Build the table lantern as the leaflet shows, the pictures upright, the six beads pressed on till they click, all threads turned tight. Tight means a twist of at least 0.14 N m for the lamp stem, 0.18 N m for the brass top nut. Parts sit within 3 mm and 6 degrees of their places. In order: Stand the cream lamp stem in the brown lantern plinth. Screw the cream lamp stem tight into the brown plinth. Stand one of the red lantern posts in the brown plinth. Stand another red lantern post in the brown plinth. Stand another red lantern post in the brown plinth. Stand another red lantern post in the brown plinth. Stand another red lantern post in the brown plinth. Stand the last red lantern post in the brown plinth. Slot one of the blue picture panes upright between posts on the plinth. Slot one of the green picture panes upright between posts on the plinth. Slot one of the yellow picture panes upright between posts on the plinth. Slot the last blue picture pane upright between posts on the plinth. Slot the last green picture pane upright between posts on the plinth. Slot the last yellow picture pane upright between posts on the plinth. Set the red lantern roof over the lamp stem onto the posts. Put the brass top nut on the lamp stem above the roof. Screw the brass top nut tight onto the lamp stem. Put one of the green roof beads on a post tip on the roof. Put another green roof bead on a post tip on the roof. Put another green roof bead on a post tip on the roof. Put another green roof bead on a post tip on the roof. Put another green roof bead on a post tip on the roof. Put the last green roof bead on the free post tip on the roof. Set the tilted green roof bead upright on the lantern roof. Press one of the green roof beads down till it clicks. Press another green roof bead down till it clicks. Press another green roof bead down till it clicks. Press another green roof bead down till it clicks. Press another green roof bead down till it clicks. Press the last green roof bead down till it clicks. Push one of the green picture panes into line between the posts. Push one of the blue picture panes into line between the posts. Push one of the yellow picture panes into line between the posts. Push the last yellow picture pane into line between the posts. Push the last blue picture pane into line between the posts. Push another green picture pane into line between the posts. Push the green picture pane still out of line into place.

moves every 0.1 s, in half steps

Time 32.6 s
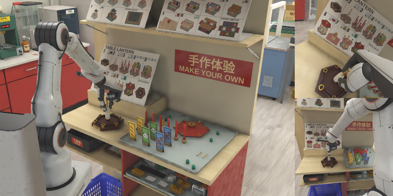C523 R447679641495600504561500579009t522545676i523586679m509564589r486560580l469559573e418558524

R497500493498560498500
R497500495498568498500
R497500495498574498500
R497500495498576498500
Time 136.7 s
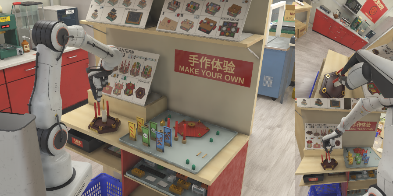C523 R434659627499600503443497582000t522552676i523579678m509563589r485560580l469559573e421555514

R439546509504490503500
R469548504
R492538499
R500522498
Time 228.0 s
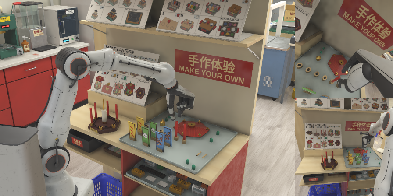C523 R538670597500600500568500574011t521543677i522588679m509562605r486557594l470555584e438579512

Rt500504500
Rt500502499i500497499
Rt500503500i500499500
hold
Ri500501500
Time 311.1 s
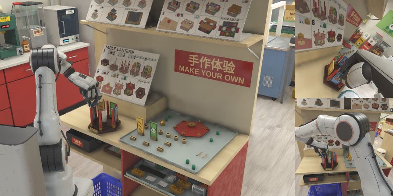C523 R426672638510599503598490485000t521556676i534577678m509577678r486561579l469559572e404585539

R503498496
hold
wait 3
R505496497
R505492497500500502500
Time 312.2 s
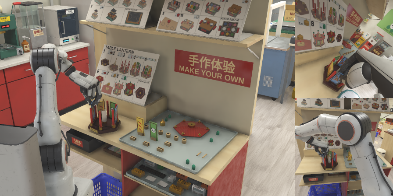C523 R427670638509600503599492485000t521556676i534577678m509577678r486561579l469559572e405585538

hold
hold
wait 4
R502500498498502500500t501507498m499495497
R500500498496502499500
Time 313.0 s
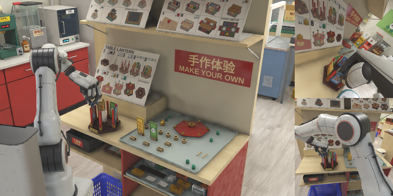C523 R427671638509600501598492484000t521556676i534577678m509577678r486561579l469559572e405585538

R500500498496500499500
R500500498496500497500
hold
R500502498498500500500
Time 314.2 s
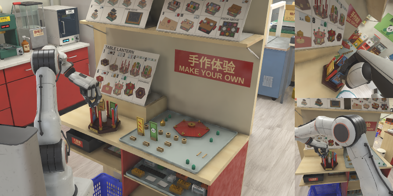C523 R427672638511599497598488484000t522556676i534577678m508576677r486561579l469559572e404587542

hold
hold
hold
R503494496500500502500
R505488497501500504500
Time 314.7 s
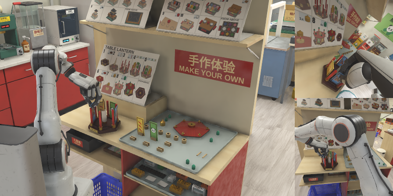C523 R427672638511599497598489484000t522556676i534577678m509577677r486561579l469559572e404587541

hold
hold
R500498498
hold
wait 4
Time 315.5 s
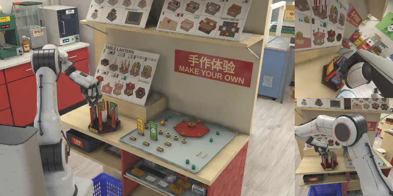C523 R427671638510600498598490484000t522556676i534577678m509577678r486561579l469559572e404587541

hold
R498498498502500498500
hold
R496498497502498498500
R498502498
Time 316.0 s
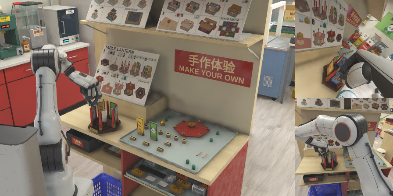C523 R426671638511599499598489484000t522556676i534577678m509577678r486561579l469559572e404586540

R501506496502498498500
R501508496
R498508498500500500500
R498508498
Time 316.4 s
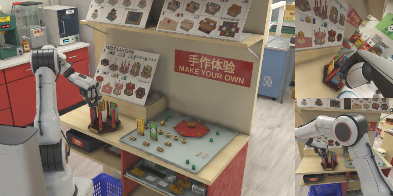C523 R426673638511599500598489485000t522556676i534577678m509577678r486561579l469559572e404586540

R498506498498500498500
R498502498501500496500
R498502500501500496500
R498502498499500496500
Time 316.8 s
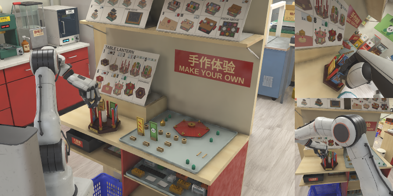C523 R426674638514599500598486485000t522556676i534577678m509577678r486561579l469559572e403587541

R496502497499500496500
R498504498
R500506498
R500506498
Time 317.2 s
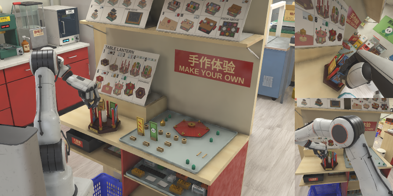C523 R425676638516599499598484485000t521556676i534577678m509577678r486561579l469559572e402588542

R501498496
hold
R502498498
hold
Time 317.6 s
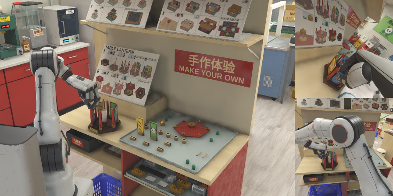C523 R425675638516599499598484485000t521556676i534577678m509577678r486561579l469559572e402588542

hold
Ri499495498
Rt500505499i499497499m500497499
Rt500502500i500499500m500499500
Rt500499500i500501500m500501500
Ri500501500m500501500
Rt500498500i500502500m500502500
Rt500498500i500503500m500503500
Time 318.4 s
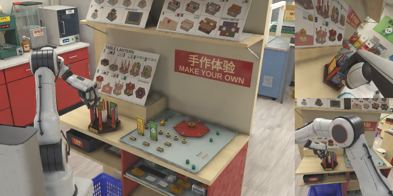C523 R425675638516599499598484485005t521553677i534579678m509579678r486561579l469559572e402588542

Rt500496500i500504500m500504500
Ri500504500m500504500r500497504l500499502
Rr500497509l501497508
Rr500500507l501498505
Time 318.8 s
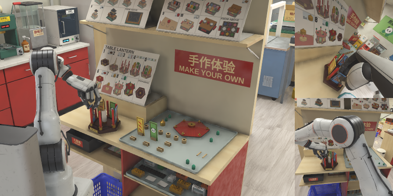C523 R425676638516599499598484485012t521550677i534583678m509583678r486558586l469557578e402588542

Rr500499504l502497505
Rr500500503l501498504
hold
Rr500500503l500500502
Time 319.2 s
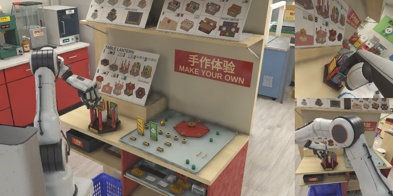C523 R425676638516599499598484485013t521550677i534583678m509583678r486558591l470555582e402588542

Rr500500503l500500502
Rl500501502
R503492496r500499502
R503484496
R500480498
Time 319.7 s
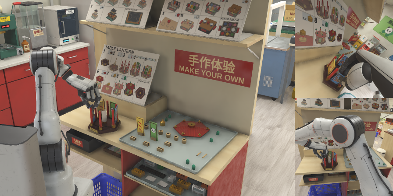C523 R425674638516599499598484485013t521550677i534583678m509583678r486557594l470555584e403587542

R500476498
R500460498
R503438496t500498500i499501500m500501500
R514424490500496500500
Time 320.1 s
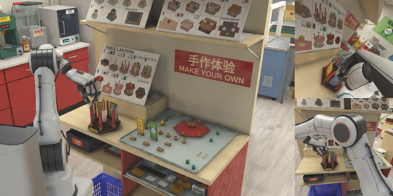C523 R425665638516599499598484485013t521549677i534584678m509584678r486557594l470555584e403586540

R530426483500490502500t500499500i500501500
R557454470499480504500
R581486456497472504500
R593506450497468504500
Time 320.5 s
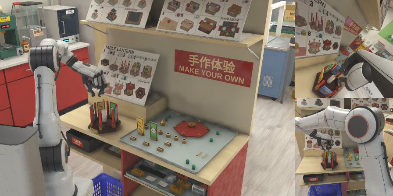C523 R436655632514599500599486500015t521548677i534585678m509584678r486557594l470555584e408579527

R595512449499466504500
R597516447499468504500
R595516447499468506500
R593516448499466504500
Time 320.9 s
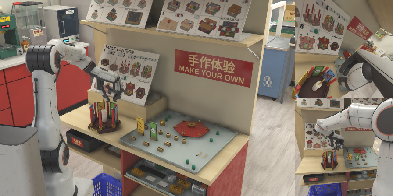C523 R457659622509600501596491525015t521548677i534585678m509584678r486557594l470556584e413574508

R595514449499466504500
R595516449499468504500
R597516449499468504500
R593516450499468504500
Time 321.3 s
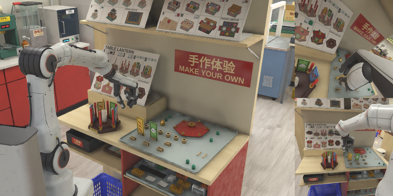C523 R478662611505600501587495549015t521548677i534585678m509584678r486557594l470556584e413573497

R586514453500468502500
R579514458500472502500
R574512461500476502500
R572512465502476502500
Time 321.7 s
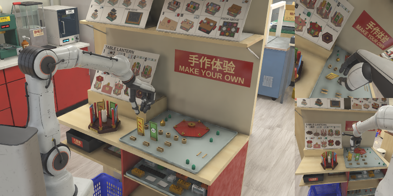C523 R495665602502600500574499568015t521548677i534585678m509584678r486557594l470556584e414573497

R570510464502476502500
R565510467500478502500
R543512478500486500500
R521514488500494500500
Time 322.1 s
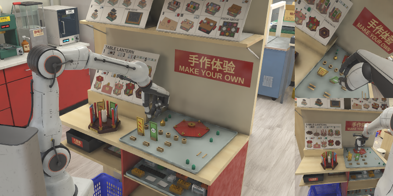C523 R508668596500600500562500578015t521548677i534585678m509584678r486557594l470556584e419574501

R505510493
R500506498
R498500500500500498500
hold
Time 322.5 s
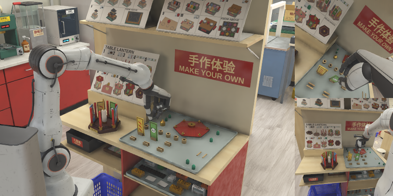C523 R509670595500600500562500579015t521548677i534585678m509584678r486557594l470556584e420574501

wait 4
R498500500
hold
R498500500
hold
hold
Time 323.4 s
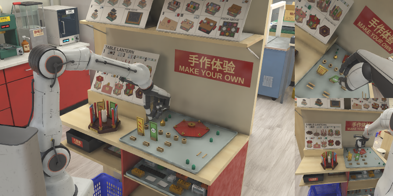C523 R509670595500600500562500579015t521548677i534585678m509584678r486557594l470556584e419574501

R498516498
R498534498
R500542498
R500536498
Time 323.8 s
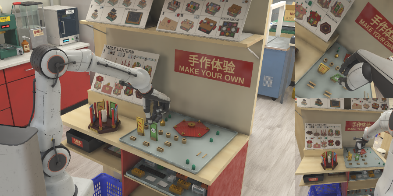C523 R509676595500600500562500579015t521548677i534585678m509584678r486557594l470556584e421574502

R498520498
hold
hold
Rt500503500i500497500m500497500
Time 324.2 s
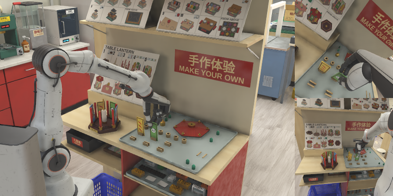C523 R509679595500600500562500579015t521548677i534585678m509584678r486557594l470556584e422574503

R500500500t500505500i500495500m500495500
Rt500505500i500495500m500495500
Rt500505500i500495500m500495500
Rt500504500i500495500m500495500
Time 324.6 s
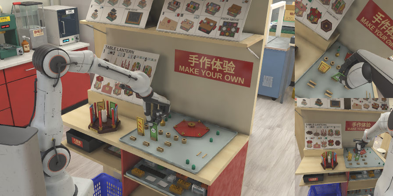C523 R509679595500600500562500579004t521554677i534579678m509579678r486557594l470556584e422574503

Rt500505500i500494500m500495500
Rt500503499i499499499m500499499
Rt501507497i499498498m500498498r500501497l501500498
Rt501511496i499497498m500497497r500500496l501501496
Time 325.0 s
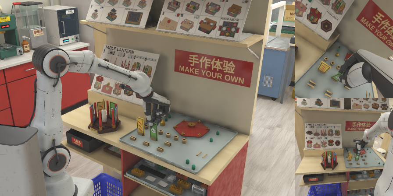C523 R509679595500600500562500579001t521555677i534577678m509577678r486557593l470556584e422574503

Rm500496498r500500496
R498496498i499495499m499495498r500500496l501501496
R495480493r500500496l501501497
R492464490r500501496l500501497
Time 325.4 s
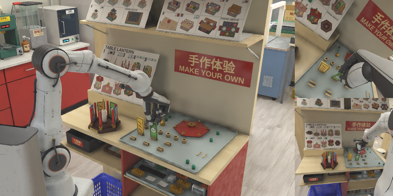C523 R509677595500600500562500579000t521556676i534577678m508577678r486557587l470557578e421574502

R494458491m500495498r500501496l500501497
R495462493
R498476498r499501496l500501497
hold
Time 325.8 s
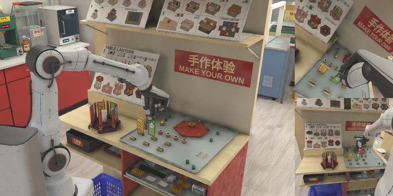C523 R508670593500600500562500579000t521556676i534577678m509577678r486558583l470558575e418574499

R500498500r499501497l500501497
hold
R498498500r500502499
R491490502
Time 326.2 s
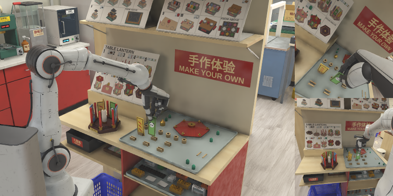C523 R508670594500600500562500579000t521556676i534577678m509577678r486559580l469559572e418574500

R480480507
R457474514
R435474522502500498500
R417472529
